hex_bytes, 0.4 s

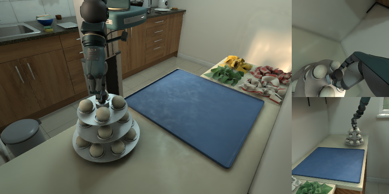R -128 290 413, 0 100 0, 1 0 -100, 18, tips 14 24 125, 15 70 125, 6 44 70. Base. Camera 494, 2 59 81, 100 -3 0

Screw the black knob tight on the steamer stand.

800800800800800800D6E71D8558008E17BC801800800800800800800
